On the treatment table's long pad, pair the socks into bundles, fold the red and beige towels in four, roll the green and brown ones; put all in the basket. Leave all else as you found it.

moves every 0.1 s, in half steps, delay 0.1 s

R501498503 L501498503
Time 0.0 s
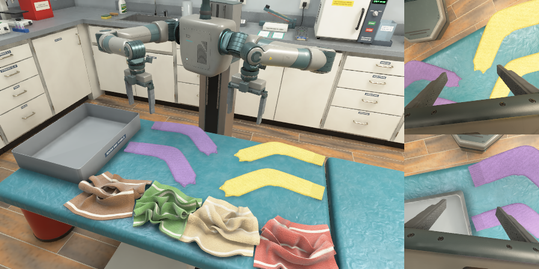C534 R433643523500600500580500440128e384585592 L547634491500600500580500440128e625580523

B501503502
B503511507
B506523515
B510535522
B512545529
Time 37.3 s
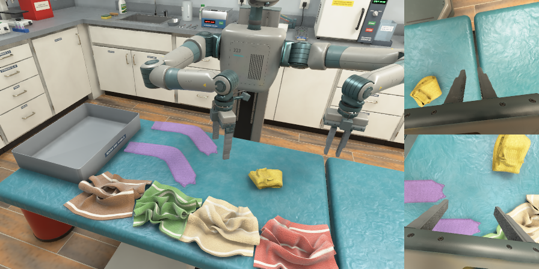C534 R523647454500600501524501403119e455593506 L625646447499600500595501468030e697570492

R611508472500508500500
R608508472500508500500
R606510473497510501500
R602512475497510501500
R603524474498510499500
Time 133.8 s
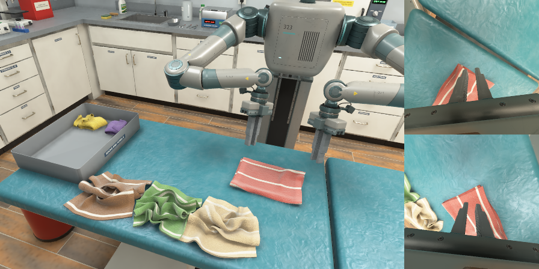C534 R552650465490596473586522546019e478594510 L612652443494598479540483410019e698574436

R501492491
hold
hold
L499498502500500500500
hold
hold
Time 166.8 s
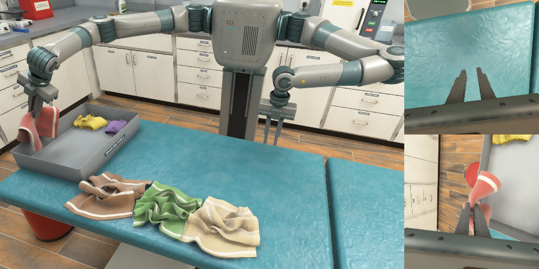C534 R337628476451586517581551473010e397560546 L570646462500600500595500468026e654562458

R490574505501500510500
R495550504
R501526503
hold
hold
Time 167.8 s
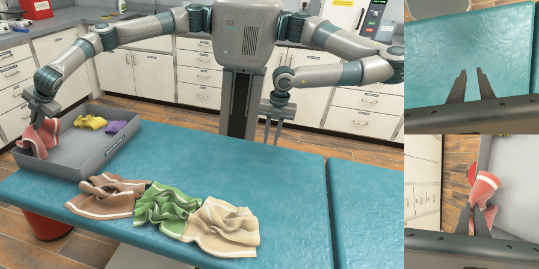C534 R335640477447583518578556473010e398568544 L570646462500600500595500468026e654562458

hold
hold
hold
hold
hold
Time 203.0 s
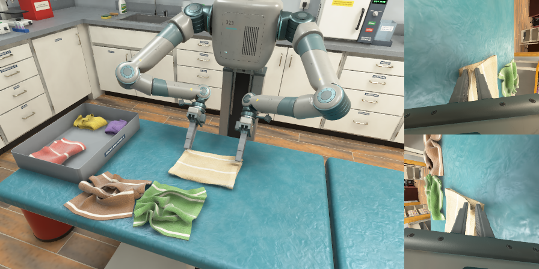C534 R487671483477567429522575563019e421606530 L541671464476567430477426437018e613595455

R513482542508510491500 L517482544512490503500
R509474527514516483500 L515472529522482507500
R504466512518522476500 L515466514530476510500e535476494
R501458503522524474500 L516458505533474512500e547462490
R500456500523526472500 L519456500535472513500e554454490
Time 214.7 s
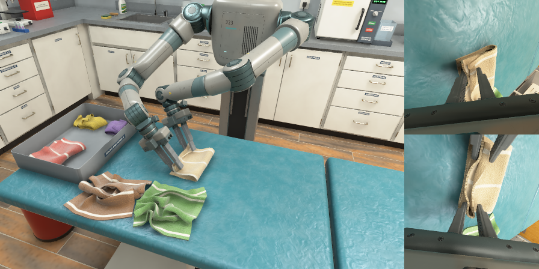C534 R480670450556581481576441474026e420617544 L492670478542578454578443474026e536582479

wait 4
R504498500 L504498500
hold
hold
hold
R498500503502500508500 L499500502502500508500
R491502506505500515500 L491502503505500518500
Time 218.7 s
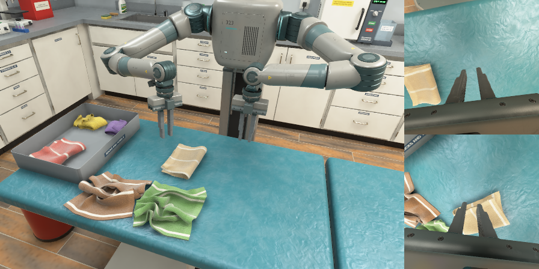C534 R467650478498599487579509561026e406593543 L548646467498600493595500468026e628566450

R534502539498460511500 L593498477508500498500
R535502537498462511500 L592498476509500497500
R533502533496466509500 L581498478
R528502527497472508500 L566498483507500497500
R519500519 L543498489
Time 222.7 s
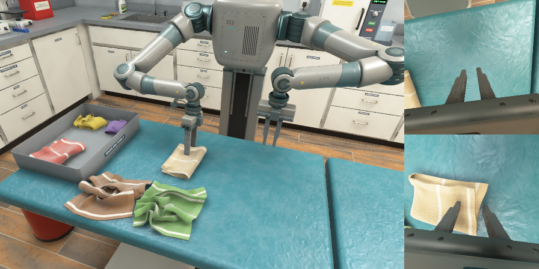C534 R490674483494598481536519591052e419607535 L569646461500600500595500468026e652563457

R494504484493500503500
R495504490494500501494
R495504492497500501500
R498504499500500500494
hold
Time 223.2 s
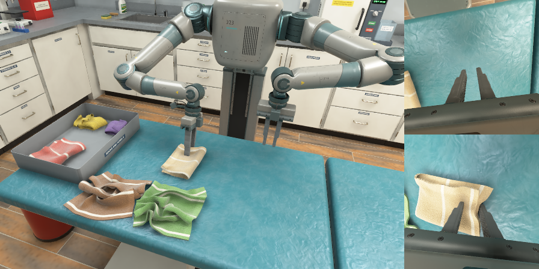C534 R490674480493597478535523591040e419607535 L569646460500600500595500468026e652563457

R500506504500500500494
hold
R500506504503500499494
R500506504503500499500
R500506504503500499494
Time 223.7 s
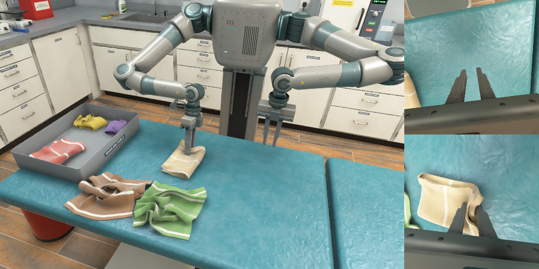C534 R489674480493597477535524590026e419607534 L569646460500600500595500468026e652563457

hold
R500508507503500499494
hold
R500508507503500499494
hold
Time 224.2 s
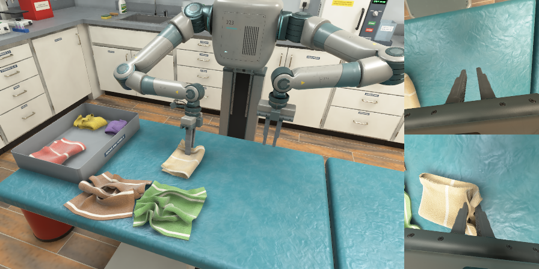C534 R489674480493597477535524590019e419607534 L569646460500600500595500468026e652563457

hold
hold
R500508507503500499494
hold
R500510507503500499504
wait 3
R498492506
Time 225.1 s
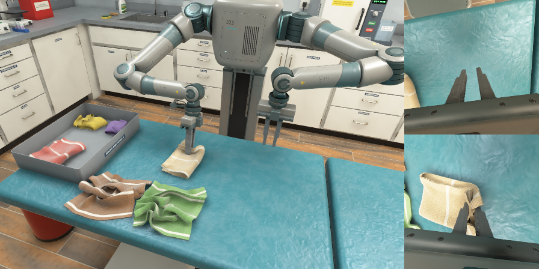C534 R489674479493597477536524590016e419607535 L569646461500600500595500468026e652563457

R498474503500498500500
R496448500496498502500
R494424494493498503504
R494408487491498503500e490452475
R494404484490496505504
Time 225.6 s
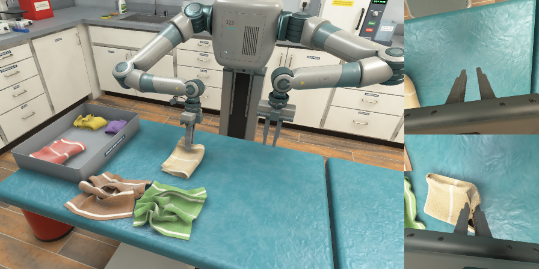C534 R489668479492597476534525590012e418605533 L569646460500600500595500468026e652563457

R489402481490496505500
R484402477490496505504
R479404474490496505500
R477406473490496505500
R472410473490498505500
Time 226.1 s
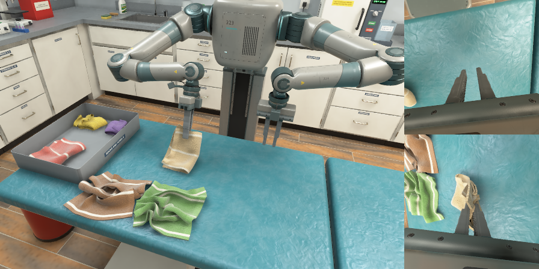C534 R486647475490594468531533589010e415592528 L569646460500600500595500468026e652563457

R470414473492498505500
R465418477493498503500
R458420480493498503500
R450424485493500503500
R442426486493500503500
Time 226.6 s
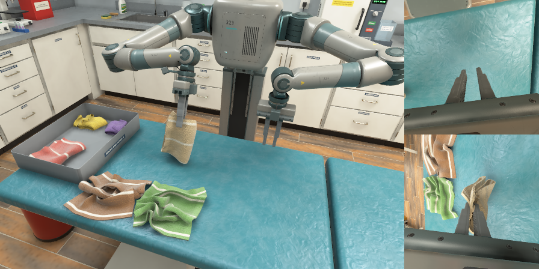C534 R480632470488593464529538588010e412584528 L569646460500600500595500468026e652563457

R433430490493500503500
R426432490
R418436494494500501500
R415438495494500501500
R420448498493500503500
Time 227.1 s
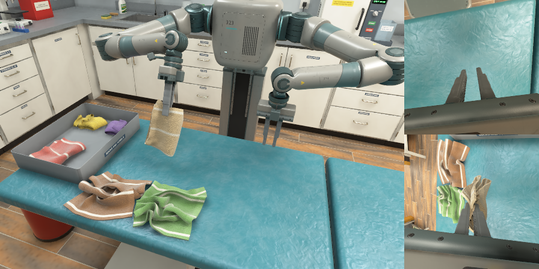C534 R467618467487591461528541587010e404575536 L569646460500600500595500468026e652563457

R433458500
R457474501
hold
hold
hold
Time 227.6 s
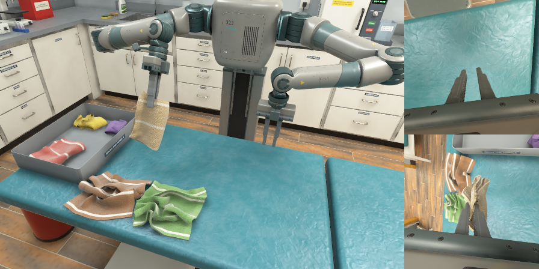C534 R455611467486590459528544586010e398570545 L569646461500600500595500468026e652563457

hold
hold
hold
R501498503498500499500
hold
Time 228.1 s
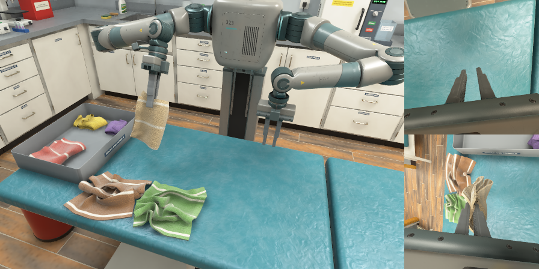C534 R455611467486590459528544586010e398570545 L569646460500600500595500468026e652563457

hold
hold
hold
hold
hold
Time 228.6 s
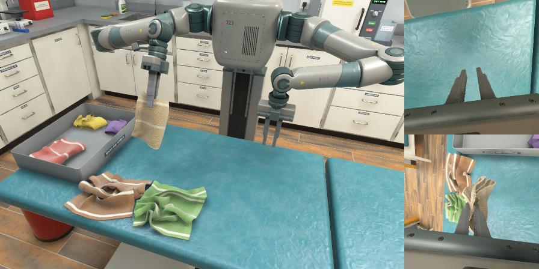C534 R455611467487590458528544585010e398570545 L569646460500600500595500468026e652563457

hold
hold
hold
hold
hold
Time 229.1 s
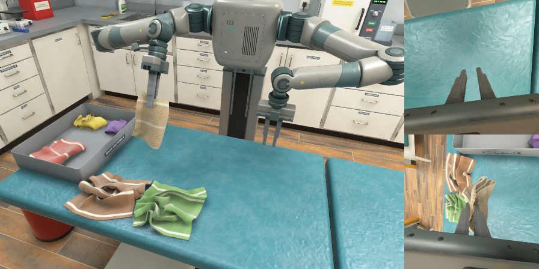C534 R455611467487590458528544585010e398570545 L569646460500600500595500468026e652563457

hold
hold
hold
hold
hold
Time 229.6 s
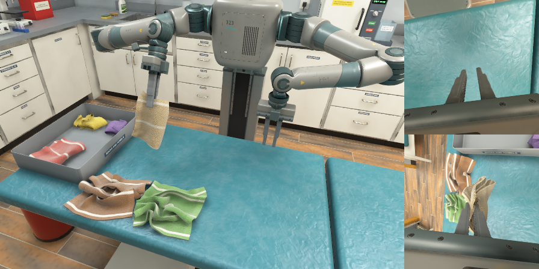C534 R455611467487590458528544585010e398570545 L569646460500600500595500468026e652563457

hold
hold
hold
R483496501
R462494499
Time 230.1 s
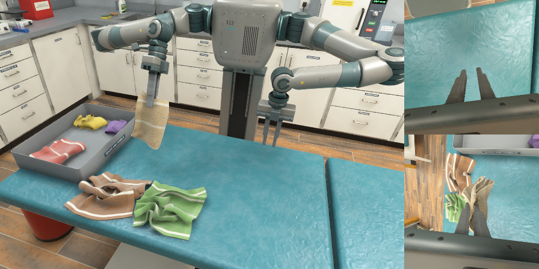C534 R455611467487590458528544585010e398570545 L569646460500600500595500468026e652563457

R437490497497500501500
R418490494
R406488491e471484563
R402490489496500502500
R399490487
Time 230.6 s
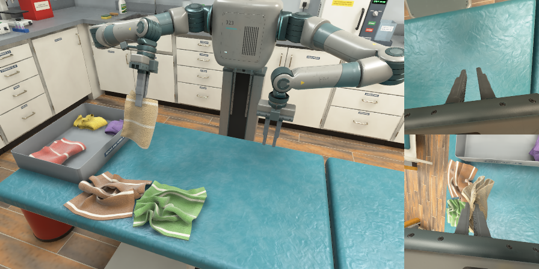C534 R443610466487590458528544585010e394568554 L569646461500600500595500468026e652563457

R400492485496502502500
R401492484
R403494480496500502500
R404494479496500502500
R405496477
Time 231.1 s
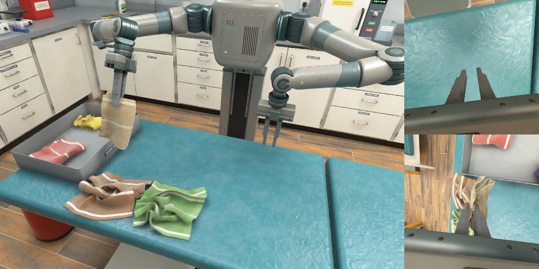C534 R421609463486589457528545585010e390566565 L569646461500600500595500468026e652563457

R404496476496500502500
R403496473494500501500
R398498470
R393500466
R391502463496502502500
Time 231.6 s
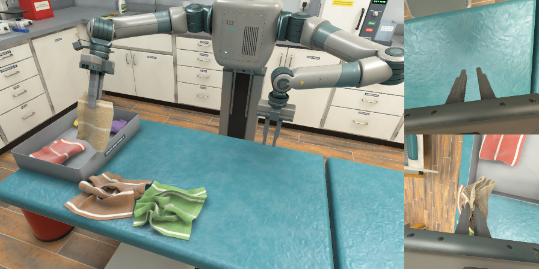C534 R402609457486588455527547584010e390566568 L569646461500600500595500468026e652563457

R393502459495502504500
R403504459e506496476
R415508459493500503500e507502474
R437514461e509504468
R456526462
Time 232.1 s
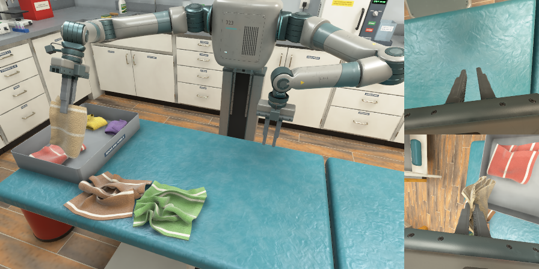C534 R381610449485587453527549583010e390566564 L569646460500600500595500468026e652563457

R472552465
R481578471
R490596482
R495598490496500502500
R500586500
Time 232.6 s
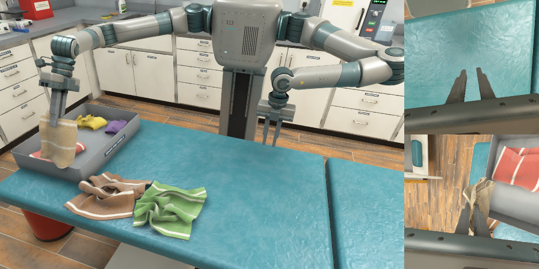C534 R376621443485587453527550582010e392571560 L569646460500600500595500468026e652563457

R502568504496500502500
R504542505
R503520502497500501500
hold
hold
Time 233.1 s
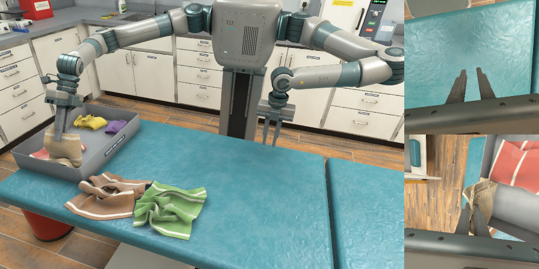C534 R376635443484586451527551582010e393577562 L569646461500600500595500468026e652563457

hold
hold
hold
hold
R503494502
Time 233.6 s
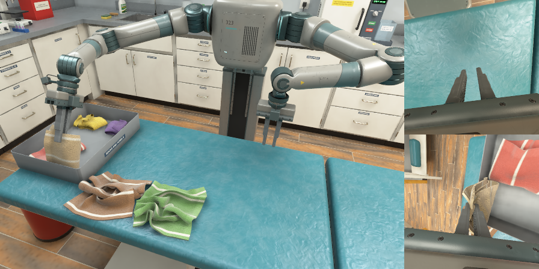C534 R376635443484586451527552581010e393577562 L569646461500600500595500468026e652563457

hold
hold
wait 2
R505506508
R508514517496500502500
R510528528
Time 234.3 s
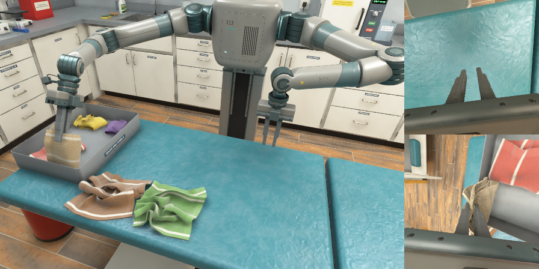C534 R376635444484586451527552581010e393577562 L569646460500600500595500468026e652563457

R512536536493500503500
R515544543492500502500
R516546546490500501500
R516546546492500502500
R516546546492500502500
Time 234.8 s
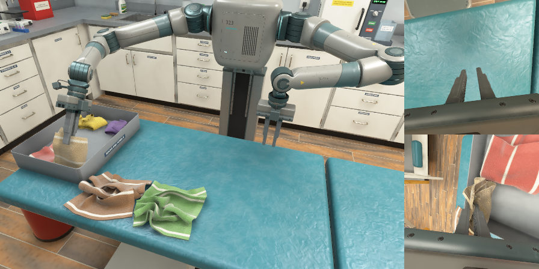C534 R379643451483583447526556579010e391579571 L569646461500600500595500468026e652563457

R516546546491500503500
R517546544491500503500
R516546546489500502500
R518546545489500502500e496504543
R517546547489500502500e497506541
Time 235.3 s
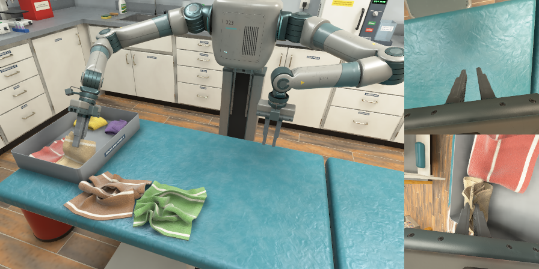C534 R382654460481579442525561575009e390582583 L569646461500600500595500468026e652563457

R518546545491498503500
R516546546491498503500
R517548544491500503500
R516548546491500503500
R517544544491500503500
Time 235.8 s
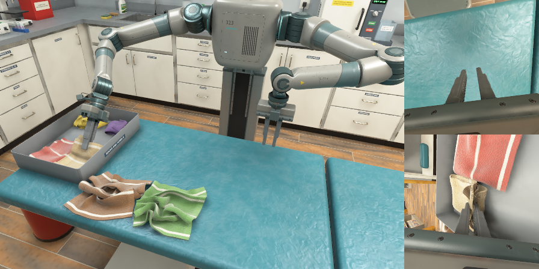C534 R385664469479575437523566571009e390584591 L569646461500600500595500468026e652563457

R514538540492500502500
R513530532
R507520522496500502504
hold
R503502507 L502500501
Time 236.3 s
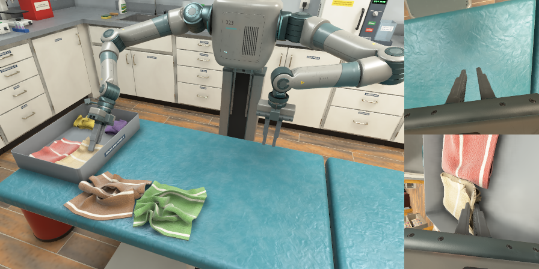C534 R387670475478572434522569568009e391586596 L569646461500600500595500468026e652563457

hold
R501498503500500500500
R502498501
hold
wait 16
R501496503500500500519
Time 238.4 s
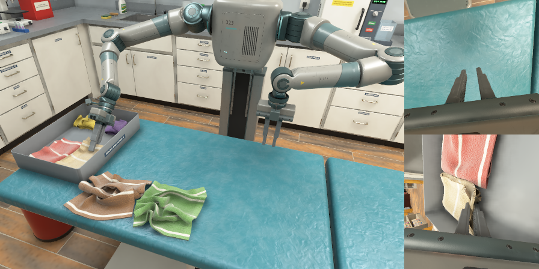C534 R387670475478572434522569568009e391586596 L569646461500600500595500468026e652563457

R502494504
hold
hold
hold
hold
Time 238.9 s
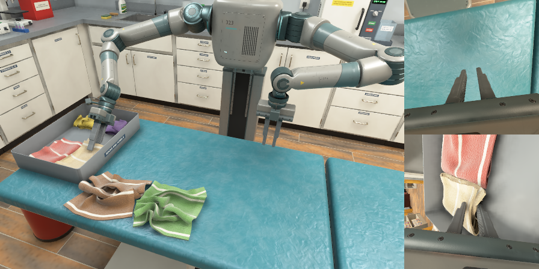C534 R387670475478572434522569568028e391586597 L569646461500600500595500468026e652563457

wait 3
R506496516503500499500
R512492534506500499500
R518486550512500496500
R520476558516502494500
R517456554523502491500
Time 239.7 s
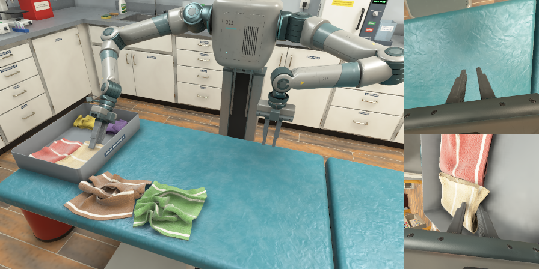C534 R388668480479575437523567571028e390582600 L569646461500600500595500468026e652563457

R516440546526504489500
R513426532529506485500
R510420521529510485500
R508420510528514482500
R507424504529520481500
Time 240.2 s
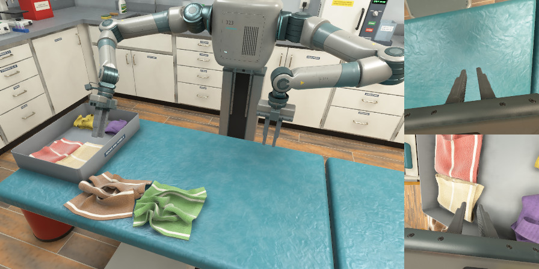C534 R390656487483586452532551580028e388574600 L569646461500600500595500468026e652563457

R507428497527522480500
R506432494526524481500
R505442492523522484500
R504452491519518486500
R503470492513512492500
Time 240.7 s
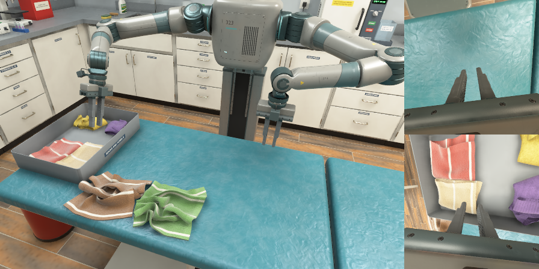C534 R391644487489594468548533581028e388573592 L569646460500600500595500468026e652563457

R502482497
hold
hold
hold
hold
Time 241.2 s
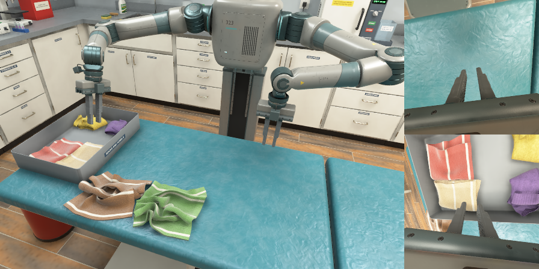C534 R391641486491596474553527580028e388573588 L569646461500600500595500468026e652563457

R521494490503498499516 L491498496500504500514
R542490475507496497500 L476498489500510500500
R572486456511492498500 L456498479500516500500
R590486442516490498500e520518389 L441500469500522500500
R603488433518490498500 L431500463497526501500
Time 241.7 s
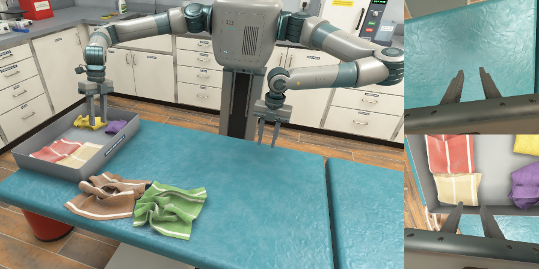C534 R400639480493597478551522583044e389576578 L563646458501600501592500461040e646563455

R609488428518488498500 L425500461497528501500
R612492427515488495500 L421498461496530502500
R613498425509488494500 L417500458497532505500
R611504424504488493500 L414502456496532507500
R612510423503486492500 L411504454496532507500
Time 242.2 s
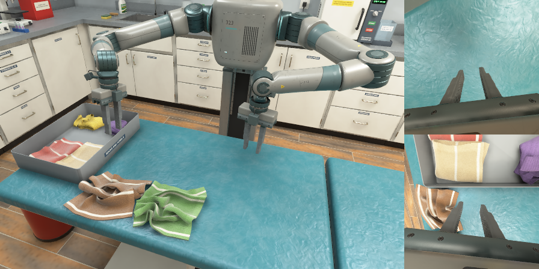C534 R421639465498599487545512589044e396580554 L547646450499600499582500443040e631564450

R612516420502486494500 L407506452494534506500
R610520419502486494500 L407508449494534506500e418508487
R607526419502486494500 L405512448493534507500e414508489
R604530420502486494500 L405514448493532507500e414508492
R599534424500486493500 L406518451493532507500
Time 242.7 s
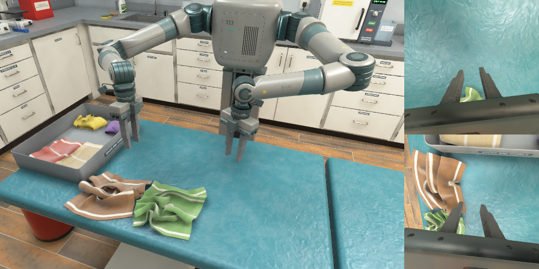C534 R440643450503599489537509592044e405583538 L530648441495600497568501427040e618565448

R596538426500486493500 L406522451493534507500
R588550431498486492500e573526428 L407534449491536506500
R580562435497486493500e572530437 L408548450488536507500
R566566445496488495500e563530450 L421556456487532506500
R552560457496490495500e553528463 L436554466490526505500
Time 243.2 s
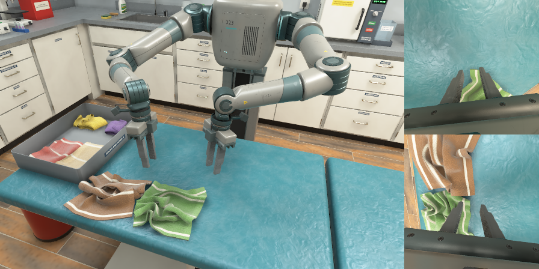C534 R458654434510599490528507596044e421589521 L509656430490599494547499412040e598570449

R532540473 L459538478491518503500
hold
hold
L500500500
L502498501500500500500
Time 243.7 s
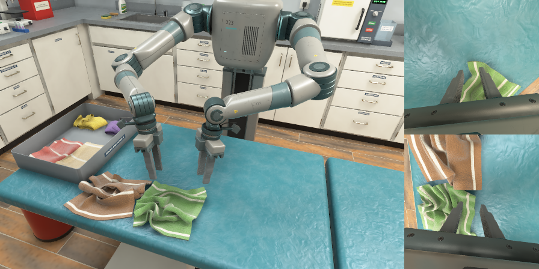C534 R462659430512599489525508596044e425592518 L504661427488599491540496409040e594573450

hold
hold
R506520502501496503496 L496518500498496496500
R509544501501492506500 L491538499494494494500
R508564498503492507500 L492558497495494492500
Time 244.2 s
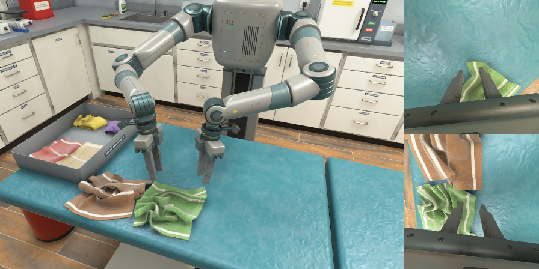C534 R463662430511599489524508597040e426593518 L504663427489599490542495409040e591574450

R505568496 L496562495
R502548497 L499546497
R503526499 L500526500498498499500
R502508501499500502500
hold
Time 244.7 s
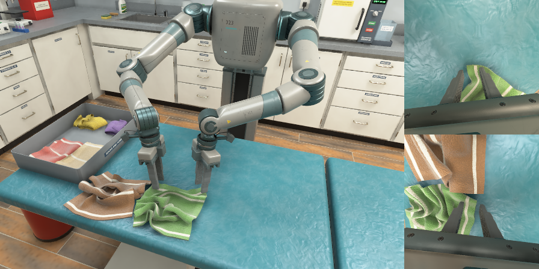C534 R463671429509599491521507597040e430597516 L503672426492599488543493410040e587579452

hold
L502498501
hold
hold
hold
L503496499
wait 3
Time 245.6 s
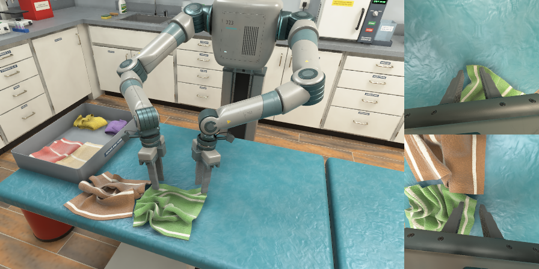C534 R463671429509599491522507597040e430597516 L503672426492599488544493410040e588579452

R501506503 L502506501
R500514500 L502512501
R500522500 L502520501
R500522500 L502520501
R502516501 L503514499
hold
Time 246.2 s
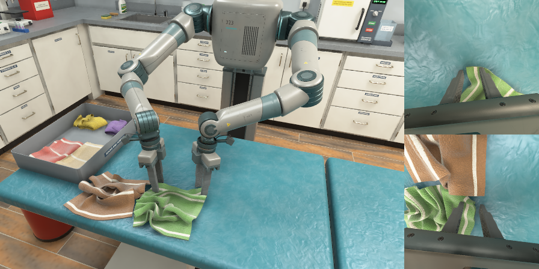C534 R463675429509599491522507597040e431598516 L503675425492599488544493410040e587581452

L502502501
hold
hold
R502506504500500500492 L502502501500500500492
hold
R502506504500500500492
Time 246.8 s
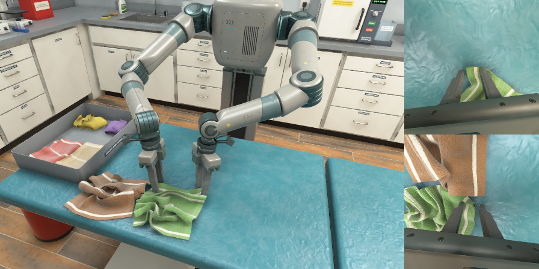C534 R463675429508599490522508597033e431598516 L503675425492599488544493410038e587582453

R502504504503500499500 L501502503500500500492
R502506504503500499492
L501502503500500500492
R501506506503500499492
L501502503500500500493
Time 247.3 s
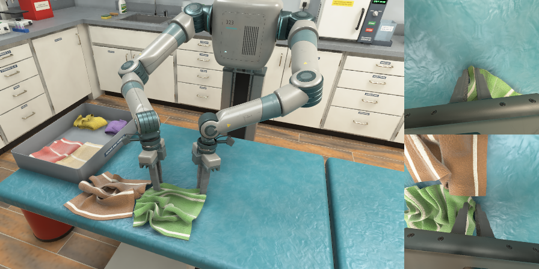C534 R463675429508599490522508597013e431598516 L503675425492599488544492410017e587582453

R501506506502500501495
L501502503502500501496
hold
L501502503502500501497
R500508504501500498496
